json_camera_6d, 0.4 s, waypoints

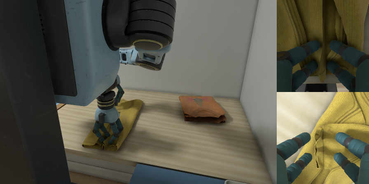R -130 36 1002, 1 93 38, 95 -13 29, 36, tips 19 -26 131, 19 26 131, -19 26 131, -19 -26 131. L -111 173 763, 2 92 38, 95 10 -29, 13, tips 19 17 131, 19 -12 130, -19 -16 131, -19 15 131. Base. Camera 465, -2 -93 -38
{"right": {"position": [-0.130, 0.036, 1.002], "rotation": [-0.313, -0.354, 0.881, 0.950, -0.130, 0.285], "gripper": 0.036, "thumb": [0.019, -0.026, 0.131], "index": [0.019, 0.026, 0.131], "middle": [-0.019, 0.026, 0.131], "ring": [-0.019, -0.026, 0.131]}, "left": {"position": [-0.111, 0.173, 0.763], "rotation": [0.305, -0.369, 0.878, 0.952, 0.099, -0.289], "gripper": 0.013, "thumb": [0.019, 0.017, 0.131], "index": [0.019, -0.012, 0.130], "middle": [-0.019, -0.016, 0.131], "ring": [-0.019, 0.015, 0.131]}, "base": [0.000, 0.000, 0.000]}

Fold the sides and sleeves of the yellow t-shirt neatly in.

{"right": {"position": [-0.130, 0.036, 1.002], "rotation": [-0.313, -0.354, 0.881, 0.950, -0.130, 0.285], "gripper": 0.036, "thumb": [0.018, -0.025, 0.131], "index": [0.019, 0.026, 0.131], "middle": [-0.019, 0.026, 0.131], "ring": [-0.019, -0.026, 0.131]}, "left": {"position": [-0.112, 0.170, 0.762], "rotation": [0.304, -0.370, 0.878, 0.952, 0.100, -0.288], "gripper": 0.013, "thumb": [0.019, 0.017, 0.131], "index": [0.019, -0.012, 0.131], "middle": [-0.019, -0.015, 0.131], "ring": [-0.019, 0.015, 0.130]}, "base": [0.000, 0.000, 0.000]}
